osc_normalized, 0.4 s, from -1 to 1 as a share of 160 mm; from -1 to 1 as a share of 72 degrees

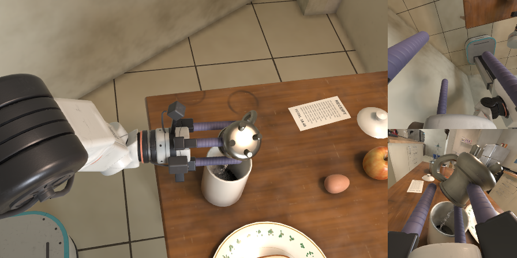R 706 19 190, 99 -10 3, -8 -47 88, 63. L 589 400 463, 0 0 -100, 0 -100 0, 116. Camera 513 -356 861, 15 52 -84, 98 -18 6

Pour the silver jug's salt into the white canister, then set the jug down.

[-0.004, 0.009, 0.024, -0.084, -0.015, 0.000, 0.59, 0.000, 0.000, 0.000, 0.000, 0.000, 0.000, -1.00]
